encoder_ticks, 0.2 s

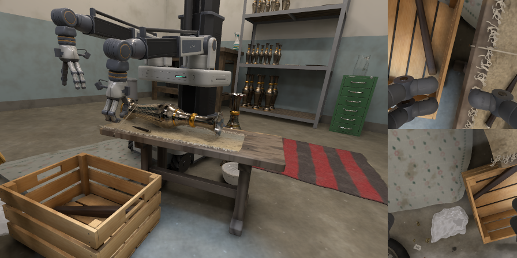R joints -13 93 215 0 -93 -77, 667 -23 504, 0 0 -100, 0 100 0, 126, tips 0 -75 146, 12 74 147, -12 74 147. L joints 10 82 184 7 -86 15, 629 239 395, -4 -14 -99, -90 -42 10, 28, tips 0 24 128, 12 -21 130, -12 -21 130. Torso joints 212. Camera 1040 886 593, -77 -57 -29, -60 80 6
1896,3101,215,2048,994,1176,126,0,-75,146,12,74,147,-12,74,147,2159,2981,184,2131,1071,2219,28,0,24,128,12,-21,130,-12,-21,130,212

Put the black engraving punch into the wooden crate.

1896,3101,215,2048,994,1176,126,0,-75,146,12,74,147,-12,74,147,2159,3011,158,2117,999,2246,31,0,25,129,12,-24,131,-12,-23,131,212
